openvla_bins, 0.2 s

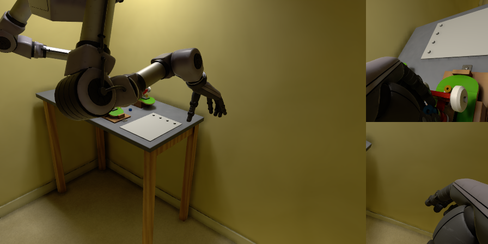R 66 -24 868, -9 90 43, 76 -22 61, 96, tips 15 -12 123, 26 105 124, 5 106 125, -16 106 122, -40 102 103. L -400 -130 1307, -9 90 44, -98 0 -21, 10, tips 18 -35 124, 22 -60 125, 5 -59 125, -11 -40 63, -27 -37 57. Base. Camera 1348, 8 -90 -43

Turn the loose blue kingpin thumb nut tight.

128 128 128 128 128 128 255 128 128 128 128 128 128 128 128 128 128 128 128 128 128 128 127 128 128 120 207 166 0 128 128 128 128 128 128 128 127 128 128 128 127 128 128 127 128 128 128
